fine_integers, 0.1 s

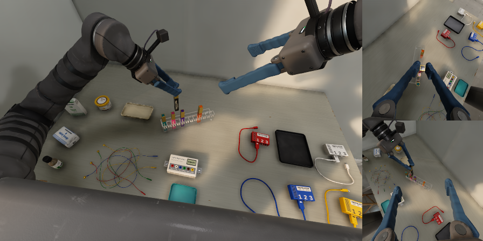R 420 -93 399, 46 50 -73, 85 -50 19, 124. L 474 81 255, 24 -55 -80, -92 -40 0, 15. Camera 91 9 635, 55 7 -83, 13 -99 0
41993,-9326,39923,-23357,-14540,-10430,12400,47397,8066,25473,22497,-14689,7541,1494

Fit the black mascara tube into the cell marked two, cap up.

41985,-9311,39927,-23351,-14544,-10432,12400,46243,10741,26174,22497,-14690,7507,1204
